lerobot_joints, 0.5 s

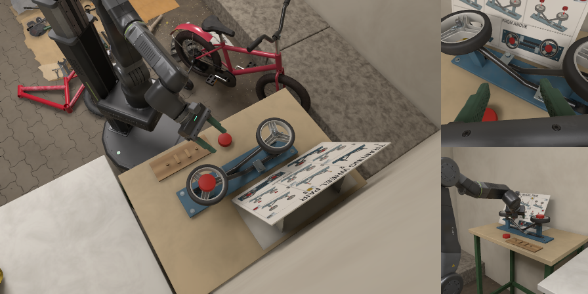R joints 29 12 85 36 37 135, 552 -246 147, 82 -5 -58, -6 -100 0, 68. Torso joints 242. Camera 688 -628 964, -13 40 -91, 93 36 3
{"j1.pos": 29.3, "j2.pos": 11.5, "j3.pos": 84.9, "j4.pos": 36.0, "j5.pos": 37.2, "j6.pos": 134.6, "grip.pos": 62, "t1.pos": 242.4}

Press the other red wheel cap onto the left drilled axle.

{"j1.pos": 24.3, "j2.pos": 12.1, "j3.pos": 95.7, "j4.pos": 47.6, "j5.pos": 30.0, "j6.pos": 119.8, "grip.pos": 62, "t1.pos": 242.4}
